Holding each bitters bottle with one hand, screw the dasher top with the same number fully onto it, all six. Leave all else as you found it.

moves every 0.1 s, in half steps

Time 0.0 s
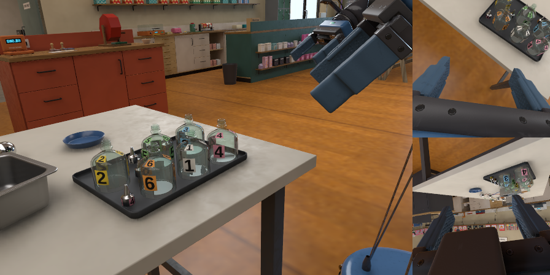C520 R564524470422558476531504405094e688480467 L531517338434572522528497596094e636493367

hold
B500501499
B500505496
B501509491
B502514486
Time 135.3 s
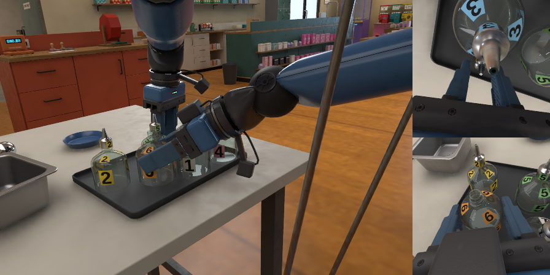C520 R474551375415548519521500598064e592493335 L472562424488599506451500413035e489479345

L500534500500502500465
L502520499
hold
hold
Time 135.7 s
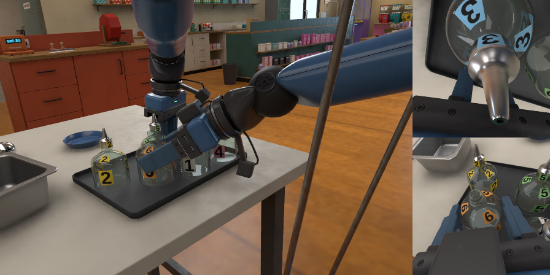C520 R473551375414548519521500598064e592493335 L472566424488599506450500413022e489478347

hold
hold
L500494500500496500500
L500462500500486500500
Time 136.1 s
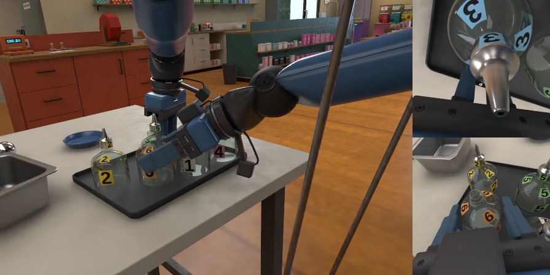C520 R473551375414548519521500598064e592493335 L472564424488599506453500412021e489478347

L500428500499474498500
L500400500499464498500
L500390494499460498500
L504404465497458499500
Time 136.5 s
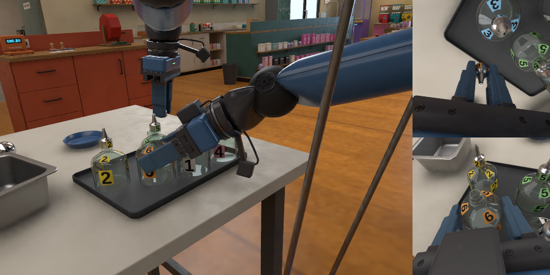C520 R473551375414548519521500598064e592493335 L472543423488599504478501402021e489481343

L504426434497456499500
L507460405498456501500
L507488386498456501500
L509500379498456501500
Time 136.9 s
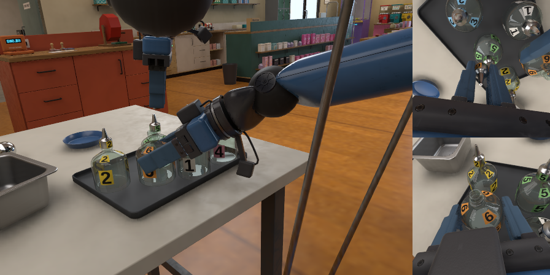C520 R473551375414548518521500598064e592493335 L473536402488599499511500401021e491488327

L508500382498456501500
L508500394499462503500
L507500410499468503500
L506500427498474501500
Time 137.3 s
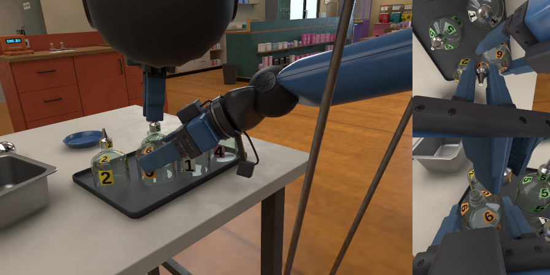C520 R473551375414548519521500598064e592493335 L475535380487599496537501407021e494492307

L504500446498480501500
L503500470498488501500
L501500489
hold
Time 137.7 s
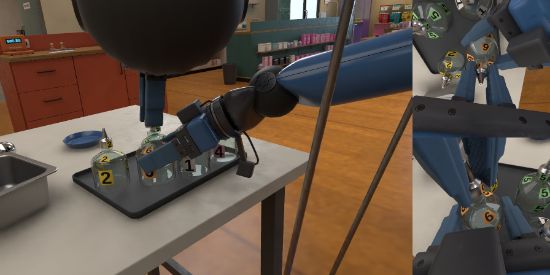C520 R473551375414548519521500598064e592493335 L475536374488599494544500410021e495493300

hold
L500506500
L500512500
L500514500
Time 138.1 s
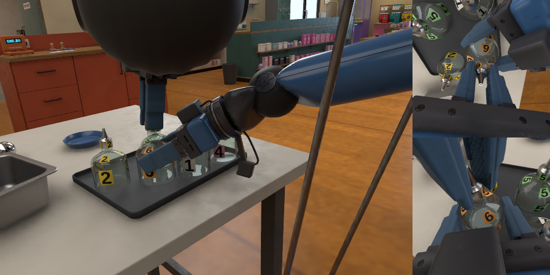C520 R473551375414548519521500598064e592493335 L475537374488599494544500410021e495493300

L500514500
L500508500
L500504500500508500500
L500500500500544500500
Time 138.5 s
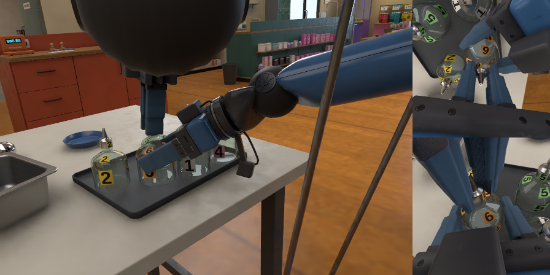C520 R473551375415549519521500598064e592493335 L475539374487599494538500407021e495493300

L500500500500584500500
L500500500500600500500
L502500499500604500500
L500500500500604500500
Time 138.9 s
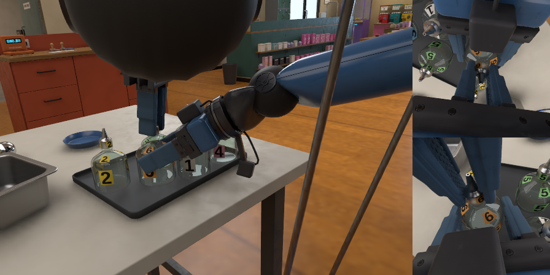C520 R474551375415548519521500598064e592493335 L475539374487599505463500407021e496493294

L500500500500604500500
L501500502500604500500
L503500501498604501500
L502500499498602501500
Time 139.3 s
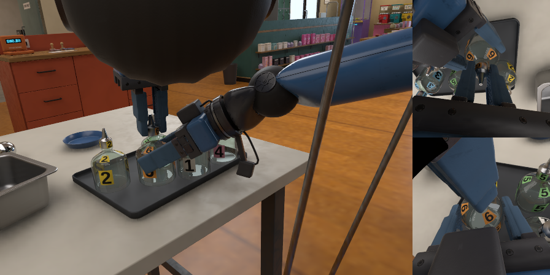C520 R474551375414548518521500598064e592493335 L475539375495599513408500461021e497492290

L502500499500604500500
L502500499500604500500
L502500499498604501500
L502500499498604501500
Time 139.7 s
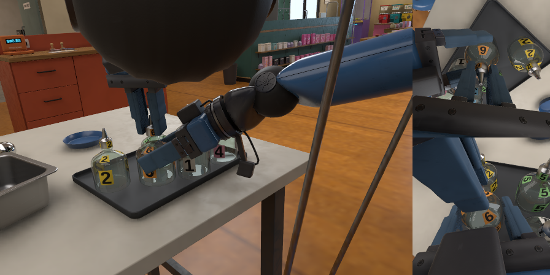C520 R474551375414548519521500598064e592493335 L475539375505599513408500539021e497493291

L500500500500604500500
L500500500500604500500
L502500499500604500500
L501500497500604500500
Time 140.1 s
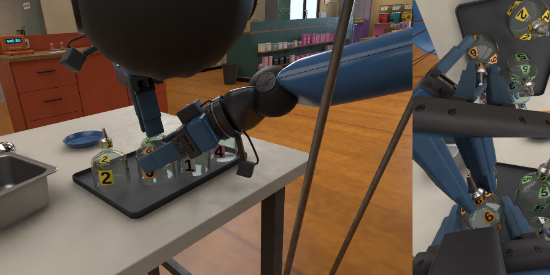C520 R474551375415549519521500598064e592493335 L476539375513599505463500593021e495493297

L501500497500598500500
L500500500500560500500
hold
hold
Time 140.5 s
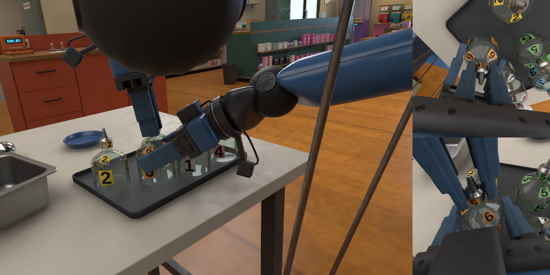C520 R473551375415549519521500598064e592493335 L476539375514599500499500600021e494493300

L501498497498500501500
hold
L500500500
L500500500499500498510
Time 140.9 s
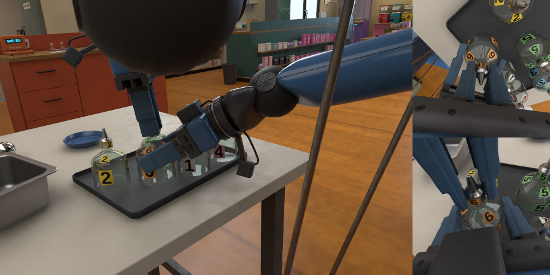C520 R474551375414548518521501598064e592493335 L476539374514599500499500600021e494493300

L500500500500500500507
hold
hold
L500498500500492500500
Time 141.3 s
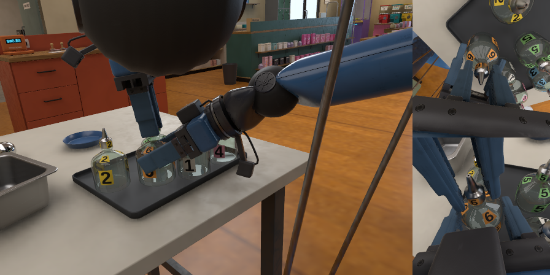C520 R473551375414548519521500598064e592493335 L476539374514599500498500600028e494493300

L500500500499452503500
L500500500499408503500
L500500500499388504500
L500500500497382505500
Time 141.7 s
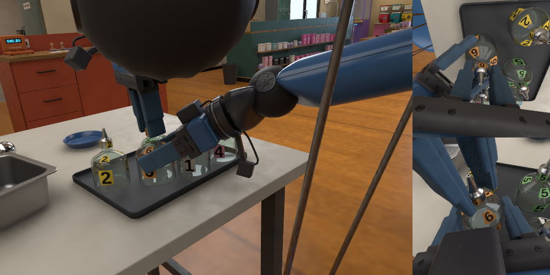C520 R473551375414548519521500598064e592493335 L475540375508599507435500576028e496493296

L500500500497382503500
L500500500496384501500
L500500500496384501500
L500498500496382499500
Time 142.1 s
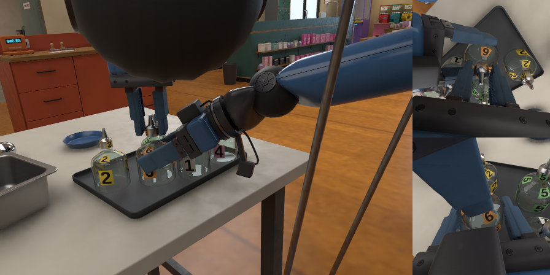C520 R473551375415548519521500598064e592493335 L475540375500600507400500496028e496493294

L500498500495382497500
L500500500495384497500
L499500498495384497500
L499500498497382497500
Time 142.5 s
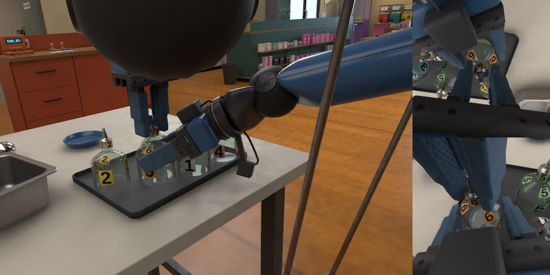C520 R473551375415548519521500598064e592493335 L475539374497600502441500419028e495493296

L500500500499382496500
L500500500499384496500
L500500500499384496500
L502500499501384496500
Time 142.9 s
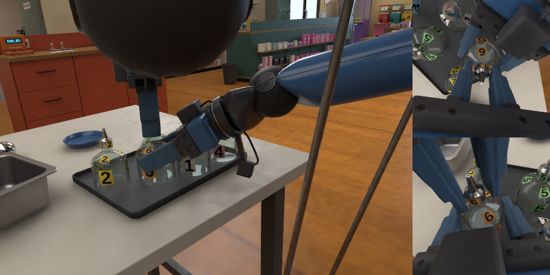C520 R473551375414548519521500598064e592493335 L475540375499600499526500403028e495493298

L502498499501384497500
L499498498500384500500
L499500498500382500500
L502500499500390500472
